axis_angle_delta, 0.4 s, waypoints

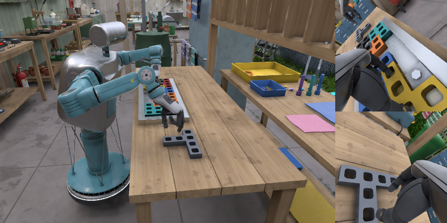R 569 -497 933, -1 1 -100, 91 -41 -1, 25, tips 15 19 124, 15 75 126, 6 43 74. L 425 26 900, 0 1 -100, -21 98 1, 50, tips 16 -3 125, 15 -91 126, 6 -44 70. Base. Camera 617 -1266 1380, -8 89 -44, 100 9 -1

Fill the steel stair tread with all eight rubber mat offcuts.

right position: 5.1 -0.1 -2.9; rotation: -0.02 -0.05 -1.00 8.6; gripper: 2.5; thumb: 0.0 0.0 0.0; index: 0.0 0.0 0.0; middle: 0.0 0.0 0.0
left position: 2.9 3.6 4.1; rotation: -0.77 -0.39 -0.50 0.6; gripper: 5.0; thumb: -0.1 0.0 0.0; index: 0.0 0.0 0.0; middle: 0.0 0.0 0.2
base: 0.0 0.0 0.0
